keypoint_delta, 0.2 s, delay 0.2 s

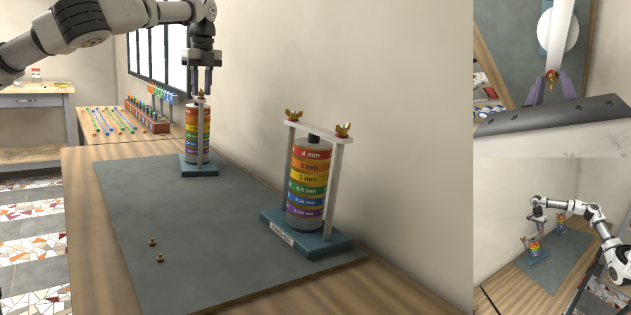R -100 121 1018, 0 100 0, 82 0 57, 31. Base. Camera 1264, 2 30 95, 100 -5 0

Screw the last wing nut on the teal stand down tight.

R501499493490501492509501508
